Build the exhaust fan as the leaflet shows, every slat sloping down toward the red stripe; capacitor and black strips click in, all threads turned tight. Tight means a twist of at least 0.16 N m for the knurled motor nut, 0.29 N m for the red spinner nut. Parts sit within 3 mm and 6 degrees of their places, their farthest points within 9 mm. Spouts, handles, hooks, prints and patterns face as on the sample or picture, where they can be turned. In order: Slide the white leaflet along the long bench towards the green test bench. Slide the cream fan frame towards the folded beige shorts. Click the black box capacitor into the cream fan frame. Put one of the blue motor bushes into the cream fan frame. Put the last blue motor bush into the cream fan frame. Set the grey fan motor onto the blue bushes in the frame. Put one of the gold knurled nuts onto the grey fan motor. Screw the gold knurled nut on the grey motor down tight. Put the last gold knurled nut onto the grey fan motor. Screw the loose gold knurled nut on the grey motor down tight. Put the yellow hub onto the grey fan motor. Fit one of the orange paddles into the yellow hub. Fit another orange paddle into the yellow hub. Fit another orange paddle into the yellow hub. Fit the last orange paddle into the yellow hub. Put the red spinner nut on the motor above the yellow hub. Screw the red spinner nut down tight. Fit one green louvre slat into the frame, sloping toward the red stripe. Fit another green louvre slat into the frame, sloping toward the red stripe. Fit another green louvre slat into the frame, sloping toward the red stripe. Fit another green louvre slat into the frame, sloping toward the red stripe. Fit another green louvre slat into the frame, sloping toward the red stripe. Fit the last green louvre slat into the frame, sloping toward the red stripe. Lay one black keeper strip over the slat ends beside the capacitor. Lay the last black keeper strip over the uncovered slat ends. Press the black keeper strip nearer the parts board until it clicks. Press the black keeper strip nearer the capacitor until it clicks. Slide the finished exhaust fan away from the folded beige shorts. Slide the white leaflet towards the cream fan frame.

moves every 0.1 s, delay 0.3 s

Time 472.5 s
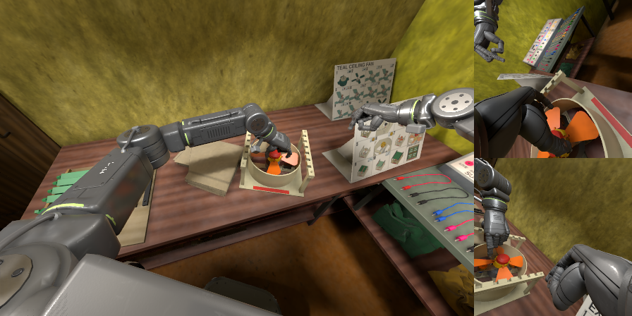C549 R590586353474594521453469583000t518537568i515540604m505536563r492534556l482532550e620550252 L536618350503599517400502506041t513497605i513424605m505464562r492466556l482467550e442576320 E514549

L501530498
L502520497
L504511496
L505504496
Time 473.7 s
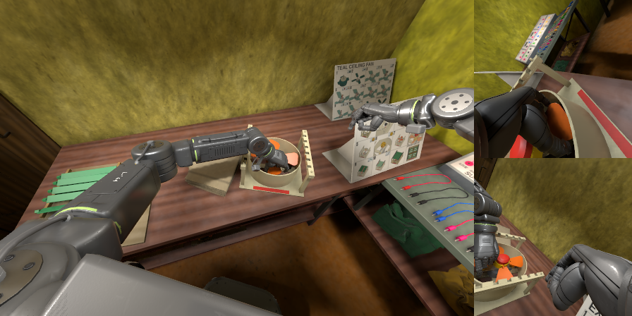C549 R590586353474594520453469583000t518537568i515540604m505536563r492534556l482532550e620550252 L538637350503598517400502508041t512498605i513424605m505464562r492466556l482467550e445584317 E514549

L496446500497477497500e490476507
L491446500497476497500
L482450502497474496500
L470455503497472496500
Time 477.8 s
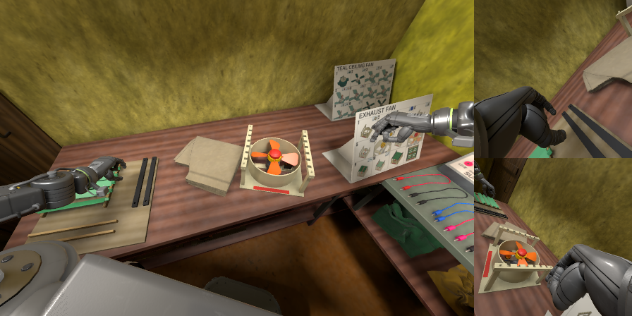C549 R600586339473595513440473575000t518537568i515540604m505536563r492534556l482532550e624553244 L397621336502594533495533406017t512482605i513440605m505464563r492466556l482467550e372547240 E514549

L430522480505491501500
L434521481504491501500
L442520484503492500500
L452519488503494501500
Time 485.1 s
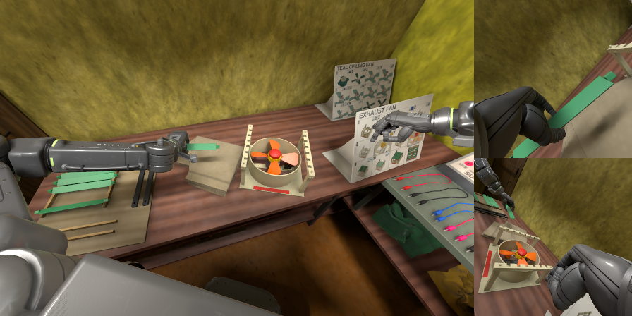C549 R600585339473595513440473575000t518537568i515540604m505536563r492534556l482532550e624551244 L451614361500592540501540408013t512479605i512443605m506463554r491465548l482465544e388556295 E514549

L571480520500503500500e561486536
L571479520500503499500e561488530
L571480520500504499500
L571479520500504499500
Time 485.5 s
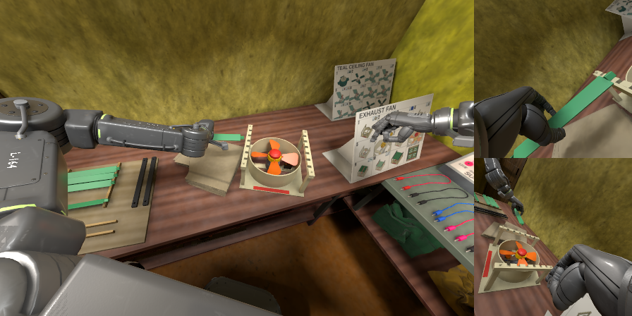C549 R600585339473595513440473575000t518537568i515540604m505536563r492534556l482532550e624551244 L475608368501592540497540408013t512479605i512443605m506463554r491465548l482465544e407551311 E514549

L570480520
L570480520500503500500e568496512
L570481520500503500500e569496507
L571485520500504500500
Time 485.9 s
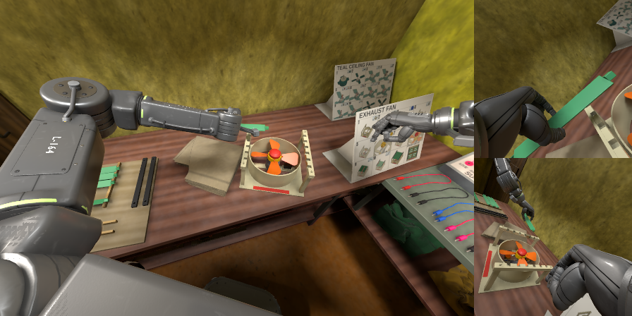C549 R600585339473595513440473575000t518537568i515540604m505536563r492534556l482532550e623551244 L498601375502592539494539408013t512479605i512443605m506463554r491465548l482465544e426548320 E514549

L570493520500504499500
R499499499 L560511517500504499500
L542533513500504499500
L523547508500504499500
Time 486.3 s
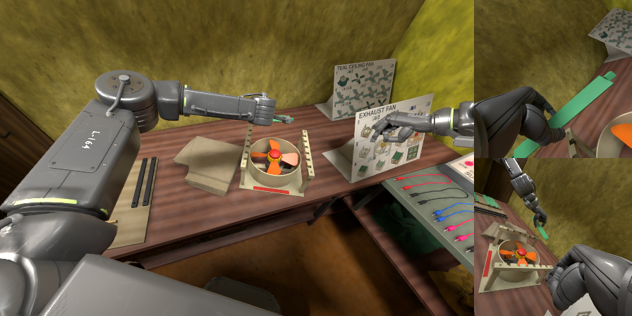C549 R600586339473595513440473575000t518537568i515540604m505536563r492534556l482532550e623551243 L524595382503592538491538408013t512479605i512443605m506463554r491465548l482465544e448547323 E514549

L508550504
L500544501
L498534499501501500500
L498522499
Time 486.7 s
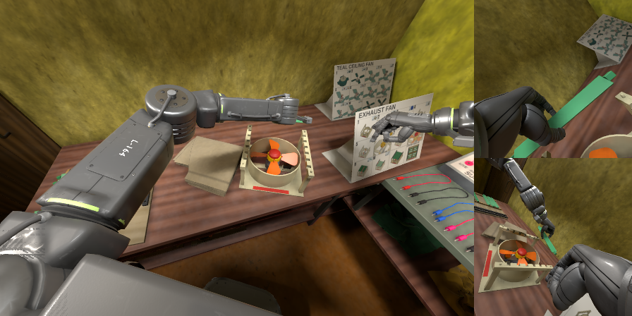C549 R600586339473595513440473575000t518537568i515540604m505536563r492534556l482532550e623551244 L540600387505593537488537408013t512479605i512443605m506463554r491465548l482465544e465554321 E514549

L498511499500501500500
hold
hold
L498500499500500500500
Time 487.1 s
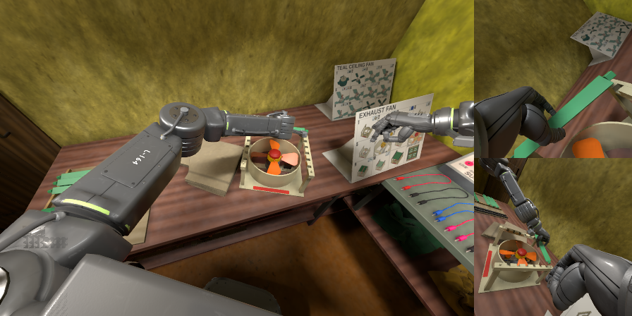C549 R600585339473595513440473575000t518537568i515540604m505536563r492534556l482532550e623551243 L542615387506593537486538408013t512479605i512443605m506463554r491465548l482465544e468562320 E514549

hold
hold
hold
hold
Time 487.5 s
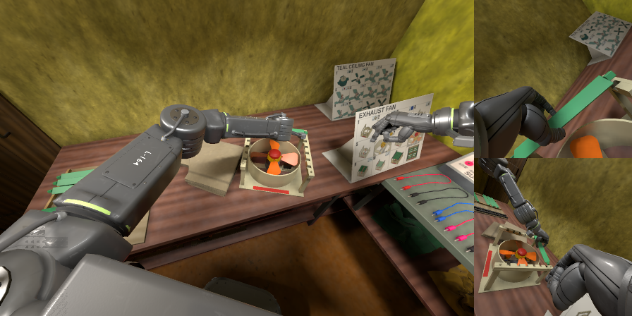C549 R600586339473595513440473575000t518537568i515540604m505536563r492534556l482532550e623551244 L542616388506593537485537408013t512479605i512443605m506463554r491465548l482465544e468563320 E514549

hold
L497499499
hold
hold
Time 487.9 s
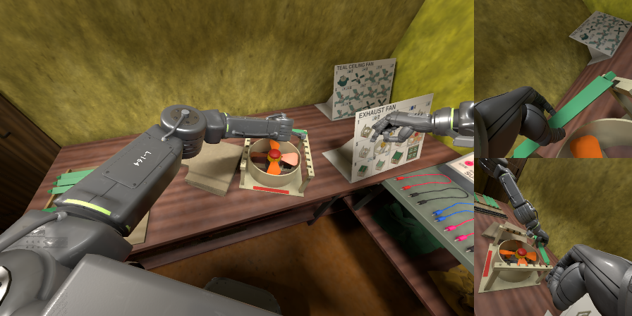C549 R600586339473595513440473575000t518537568i515540604m505536563r492534556l482532550e623551244 L542616388506593537485537408013t512479605i512443605m506463554r491465548l482465544e468563320 E514549

hold
L498498499
hold
hold
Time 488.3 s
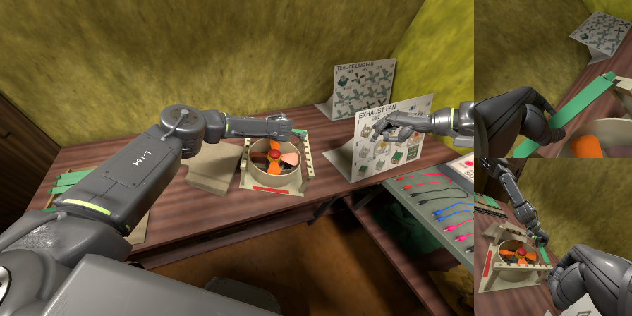C549 R600586339473595513440473575000t518537568i515540604m505536563r492534556l482532550e623551244 L541616388506593537485537408013t512479605i512443605m506463554r491465548l482465544e468563320 E514549

L499502500499500501500
L500504500498500501500
L500506500
L499506499499500501500
L499505499
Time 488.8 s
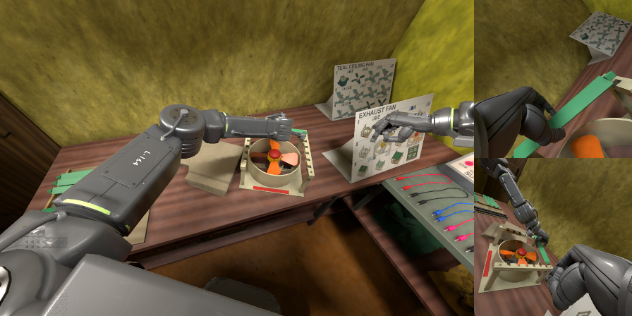C549 R600586339473595513440473575000t518537568i515540604m505536563r492534556l482532550e623551244 L541616388506593537485537408013t512479605i512443605m506463554r491465548l482465544e467563320 E514549

L499503499
L500502499
L501501499
hold
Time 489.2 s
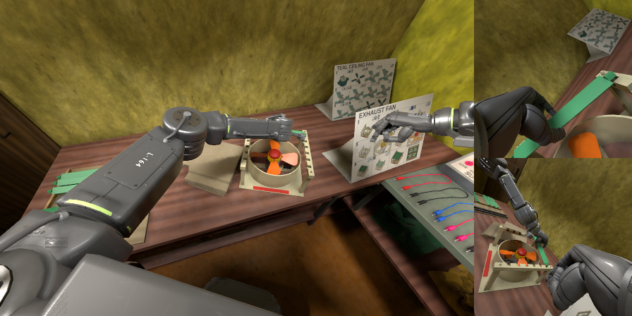C549 R600586339473595513440473575000t518537568i515540604m505536563r492534556l482532550e623551244 L542618388505594535485535408013t512479605i512443605m506463554r491465548l482465544e469564320 E514549

L500500499500500499500
L499500499
L499501499
L499501500500500499500
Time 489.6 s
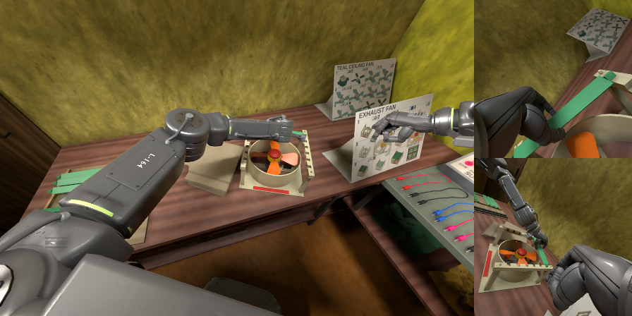C549 R600586339473595513440473575000t518537568i515540604m505536563r492534556l482532550e623551244 L542619388504594535484535408013t512479605i512443605m506463554r491465548l482465544e470565319 E514549

L498500501
L498500501502500499500
L498500500503500499500e501499499
L498500500503500499500
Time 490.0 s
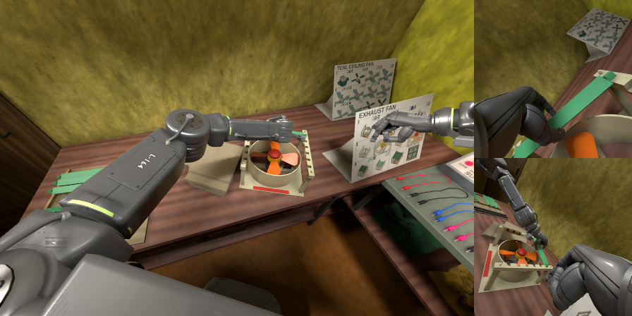C549 R600586339473595513440473575000t518537568i515540604m505536563r492534556l482532550e623551244 L542620388505594535485535408013t512479605i512443605m506463554r491465548l482465544e470565319 E514549

hold
hold
Lt502492498i501506499
hold
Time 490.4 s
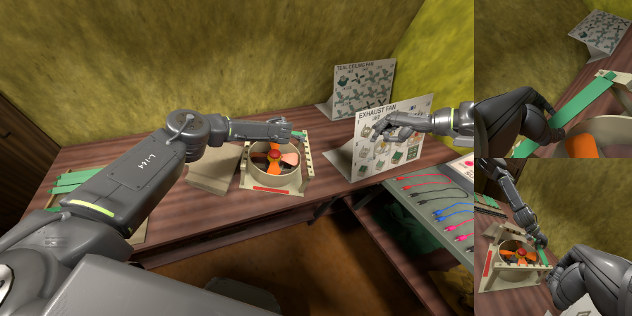C549 R600586339473595513440473575000t518537568i515540604m505536563r492534556l482532550e623551244 L542620389506593537485538409013t512479605i512443605m506463554r491465548l482465544e470565319 E514549

hold
L498500499505500499500
L498501498510500498500
L498502497513500497500
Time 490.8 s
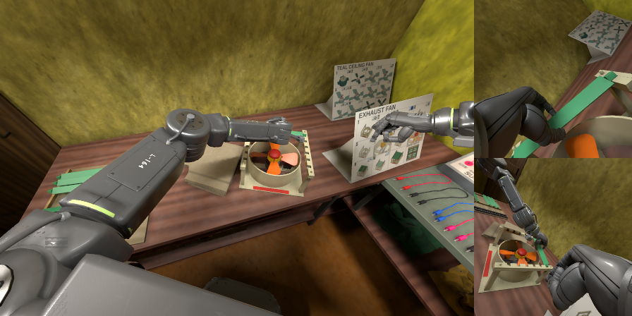C549 R600586339473595513440473575000t518537568i515540604m505536563r492534556l482532550e623551244 L542620389506592538485538409014t513480605i513444605m506463554r491465548l482465544e470565319 E514549

L498502497514500497500
L498502497514500498500
L498503497514500498500
L498503497513500498500
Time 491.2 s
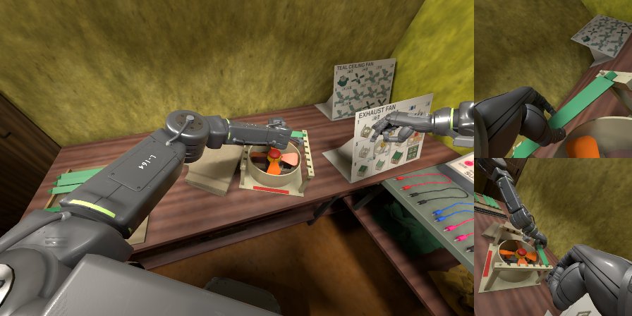C549 R600586339473595513440473575000t518537568i515540604m505536563r492534556l482532550e623551244 L542620389508589545486546412014t513480605i513444605m506463554r491465548l482465544e469566320 E514549

L498503497512500498500
L498503497511500498500t500491498
L499502498510500498500t500493498i501505499
L499502498507500498500t500498500i500502500
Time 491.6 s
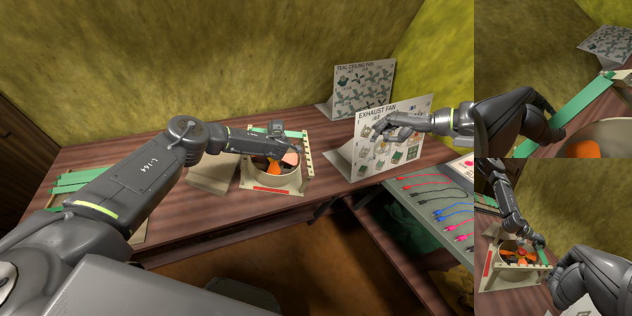C549 R600586339473595513440473575000t518537568i515540604m505536563r492534556l482532550e623551244 L542620388510582557487557419014t513479604i513443605m506463554r491465548l482465544e468569319 E514549

L499501499504500499500t500501500i500499500
Lt500502500e504499499
Lt500502500i500498500
Lt500502500i500498500
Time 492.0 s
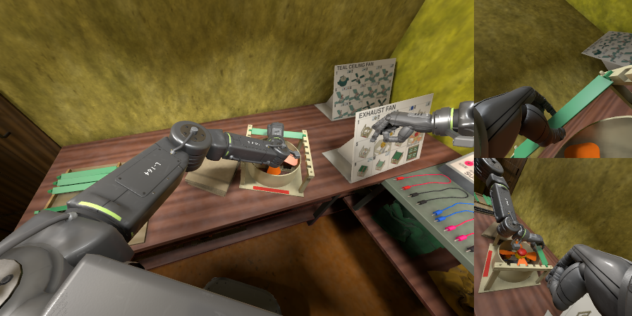C549 R600586339473595513440473575000t518537568i515540604m505536563r492534556l482532550e623551244 L542621388511574566488567427014t513479604i513443605m506463554r491465548l482465544e469573318 E514549

Lt501502500i500498500
hold
hold
Lt500499500i500499500m500501503r500501502l500501502
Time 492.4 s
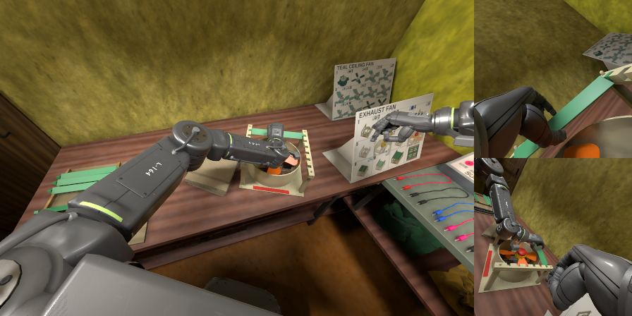C549 R600585339473595513440473575000t518537568i515540604m505536563r492534556l482532550e623551244 L542621388512572568489569428017t513482605i513441605m506463554r491465548l482465544e470572318 E514549

Lt499499500m500500505r500502503l500501503
L498496497497500500500m500500505l500501503
L498489495493500501500m500500503r500500502l501501502
L497480493490499502500l501500501
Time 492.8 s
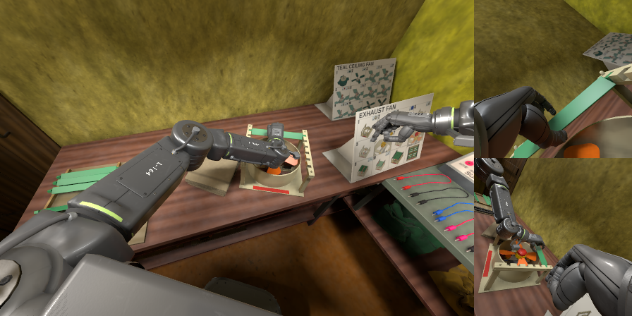C549 R600585339473595513440473575000t518537568i515540604m505536563r492534556l482532550e623551244 L542621388512573568489569428020t514484605i513440605m506463555r491465549l482466545e470572318 E514549

L497471493489499502500r500500501
L494464493491499501500m500500502r500500502l500500501
L487457493494498500500e480469507
Re499502502 L472460491497498500500t500499500i500501500r500500502l500500501e469470508
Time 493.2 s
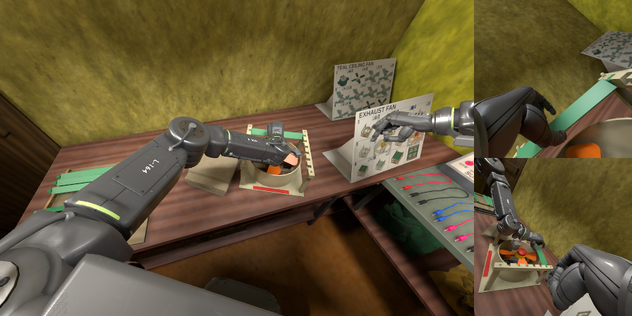C549 R600585339473595513440473575000t518537568i515540604m505536563r492534556l482532550e623551244 L542620387511575565488566425019t513483605i513439605m506463559r491466552l482467548e468569319 E514549

L452472487498497500500m500500501r500500502l500500501e454474508
L436488483498497501500e441482506
L427499480498496500500e434490501
L424506479l501500501e435495497
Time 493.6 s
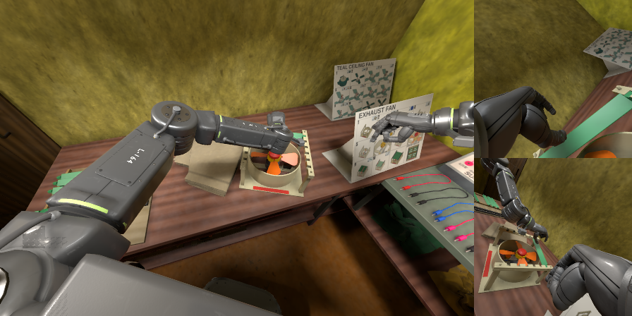C549 R600586339473595513440473575000t518537568i515540604m505536563r492534556l482532550e623551244 L538607385509581557489558419019t513483605i513439605m506463561r491466554l482467549e461560322 E514549

L423509479499496500500
L424511479499496501500
L424511479e436500483
L424512479498497500500e436501477
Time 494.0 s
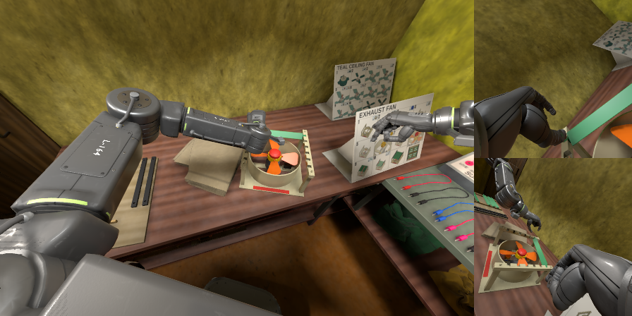C549 R600585339473595513440473575000t518537568i515540604m505536563r492534556l482532550e623552244 L517604379507582556492557418018t513482605i513440605m506463562r491466555l482467550e441555323 E514549

L423512479498497500500e437501472
L423512479498496500500e438502467
L423512479499496500500e439503461
L424512479499496500500e442504456
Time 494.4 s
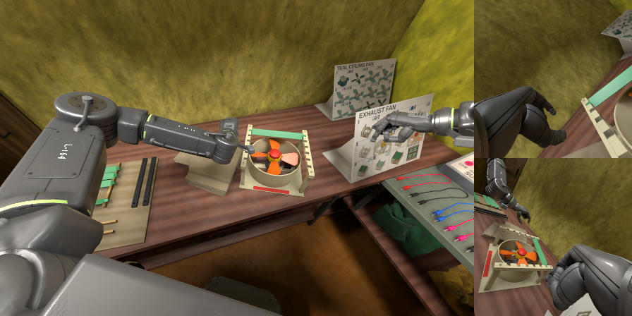C549 R600586339473595513440473575000t518537568i515540604m505536563r492534556l482532550e623552244 L493608373505583556494556417018t513482605i513440605m506463562r491466556l482467550e420555318 E514549

L425512479499496500500e441509447
L425511479499497500500e445510441
L425511479499497500500
L424510479499497500500
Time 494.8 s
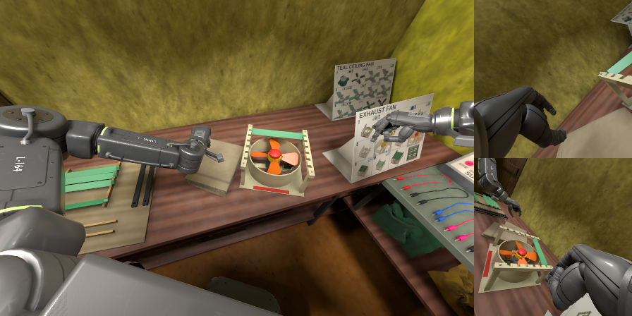C549 R600585339473595513440473575000t518537568i515540604m505536563r492534556l482532550e623552244 L469611366503584555498555416018t513482605i513440605m506463562r491466556l482467550e400555306 E514549

L425510479499496500500
L425511479
L426511479499497500500
L426511479498497500500e483501435
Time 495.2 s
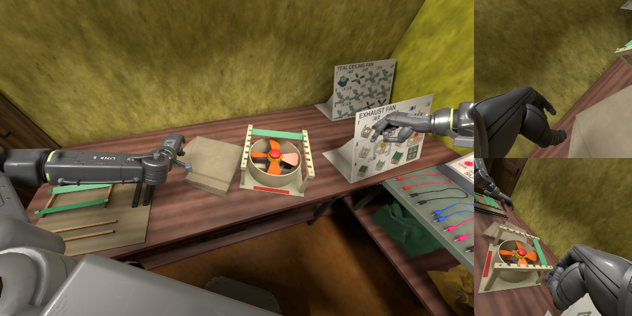C549 R600586339473595513440473575000t518537568i515540604m505536563r492534556l482532550e624552244 L445616360501584554501554416018t513482605i513440605m506463562r491466556l482467550e383559286 E514549

L425510479498496500500
L426510479
L426510479499497500500
L426510479499497500500
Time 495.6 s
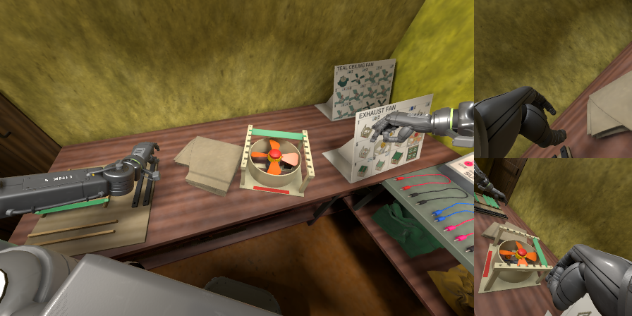C549 R600586339473595513440473575000t518537568i515540604m505536563r492534556l482532550e624552244 L423619355500585553503553415018t513482605i513440605m506463562r491466556l482467550e374559264 E514549

L425510479499496500500
L425510479499496500500
L425511478499496500500
L426511478499496500500
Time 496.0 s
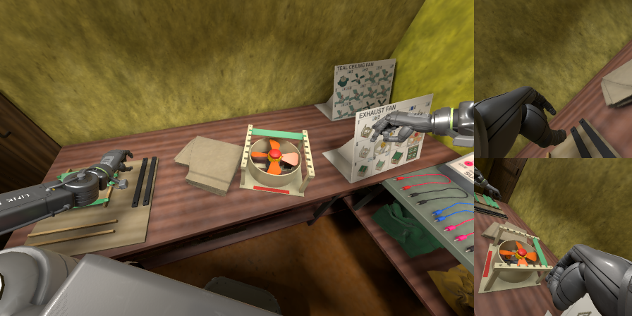C549 R600585339473595513440473575000t518537568i515540604m505536563r492534556l482532550e624552244 L399622349499586551506551414018t513482605i513440605m506463562r491466556l482467550e372559246 E514549

L426512478499497500500
L427513479498497500500
L430516479498497500500
L441521483499496500500
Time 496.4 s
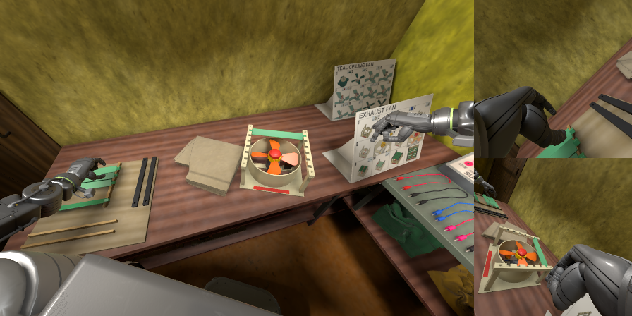C549 R600585339473595513440473575000t518537568i515540604m505536563r492534556l482532550e624552245 L372626341496586550510551414018t513482605i513440605m506463562r491466556l482467550e373565234 E514549

L459529488
L477532495499497500500
L490528502
L496519504
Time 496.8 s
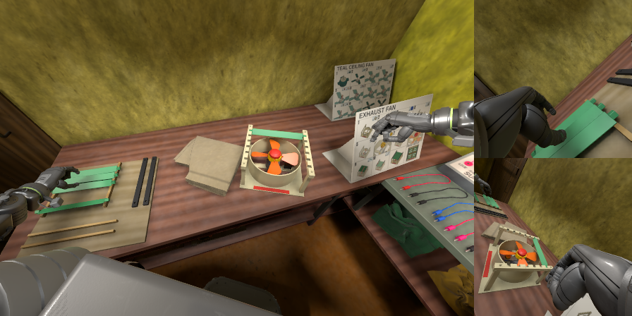C549 R600585339473595513440473575000t518537568i515540604m505536563r492534556l482532550e624552245 L351630336495587549512549414018t513482605i513440605m506463562r491466556l482467550e378579229 E514549

hold
hold
hold
hold
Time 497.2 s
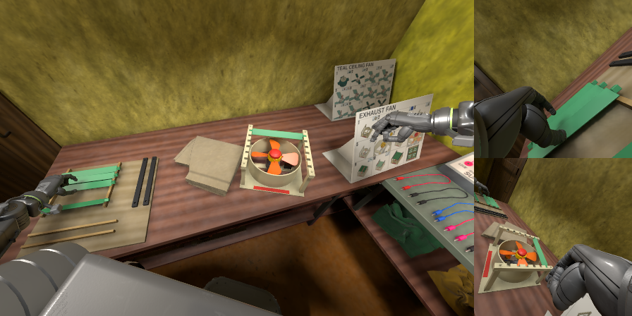C549 R600585339473595513440473575000t518537568i515540604m505536563r492534556l482532550e624552245 L343640335494588548515548414018t513482605i513440605m506463562r491466556l482467550e381588233 E514549

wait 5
L502499499
hold
hold
hold
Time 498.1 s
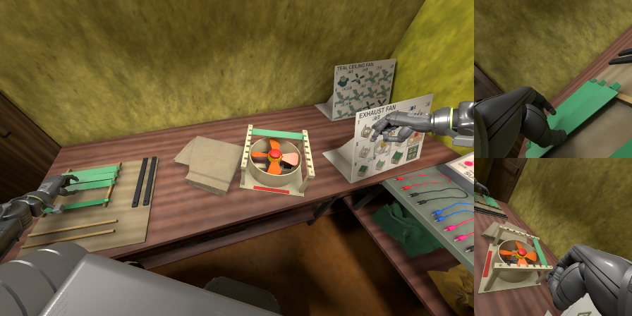C549 R600585339473595513440473575000t518537568i515540604m505536563r492534556l482532550e624552245 L342641335494588548515548414018t513482605i513440605m506463562r491466556l482467550e381588234 E514549

hold
L501504501498500500500
L501508503496499501500
L500512505496499501500
L500513506497499501500
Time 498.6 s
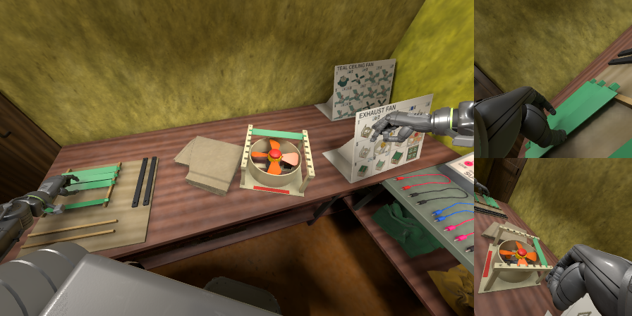C549 R600585339473595513440473575000t518537568i515540604m505536563r492534556l482532550e624552245 L343641335494588548515548414018t513482605i513440605m506463562r491466556l482467550e381588233 E514549

L499512506
L500510505499500500500
L500507503
hold
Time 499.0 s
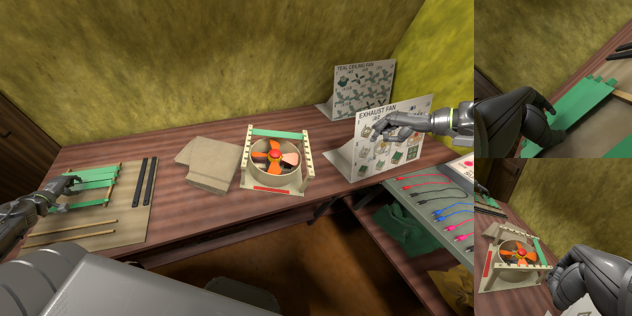C549 R600585339473595513440473575000t518537568i515540604m505536563r492534556l482532550e624552245 L343645337493589544515545412018t513482605i513440605m506463562r491466556l482467550e380588236 E514549

hold
hold
hold
L499499499
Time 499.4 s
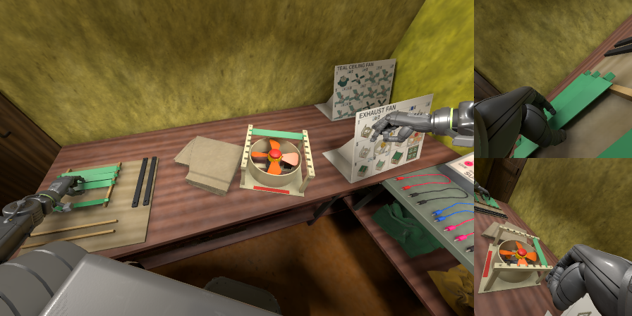C549 R600585339473595513440473575000t518537568i515540604m505536563r492534556l482532550e624552244 L343648338493590543515544412018t513482605i513440605m506463562r491466556l482467550e380589239 E514549

L498500498t500497500i500503500
Lt500495500i500505500
Lt500495500i500505500
Lt500499500i500502500
Lt500495499i501506499r500500499l500500499
Lt500493498i501509498m500500497r500500497l500500498
